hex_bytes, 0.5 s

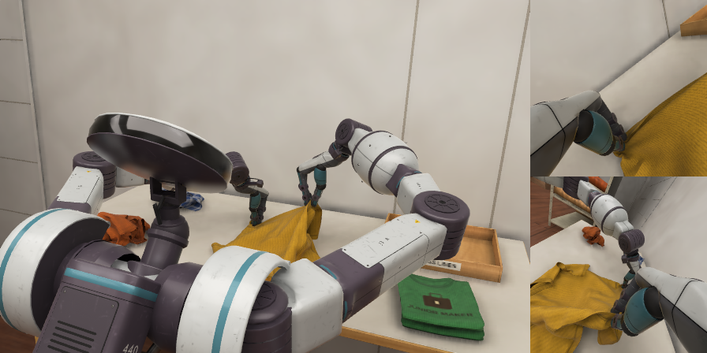R 155 510 1410, -2 100 1, -81 -2 59, 0, tips 22 46 154, 31 64 155, 6 62 155. L -14 663 1607, 1 100 0, -49 1 -87, 0, tips 20 -48 155, 31 -60 154, 6 -63 154. Base. Camera 1487, 1 30 96, 100 -3 0

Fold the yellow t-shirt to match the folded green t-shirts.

76D7BF52475B7DD87FFF88008008008008008008008008007FF8017EC800800800FFF800800800800800800800800800800800800
